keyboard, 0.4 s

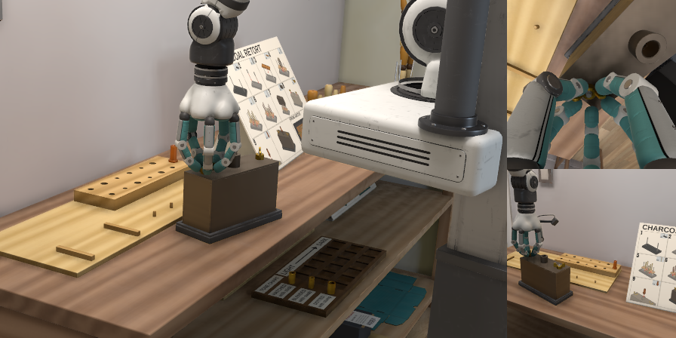R -59 441 1473, 0 100 0, 64 0 -77, 24, tips 0 -20 146, 20 -6 147, 12 16 146, -12 16 147, -19 -6 146. Base. Camera 580, 2 29 96, 100 -6 0

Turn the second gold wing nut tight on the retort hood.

> a4 s1 e44 x1
